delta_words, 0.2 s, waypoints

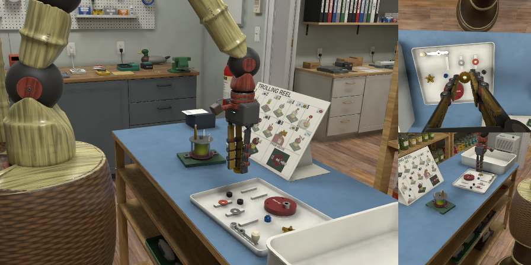R 119 404 996, 1 100 -1, -50 1 87, 29. Camera 553, 1 30 95, 100 -2 0

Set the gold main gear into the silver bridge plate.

R left 17 up 21 away 54 tipaway 1 ccw 3 tipleft 1 close 6
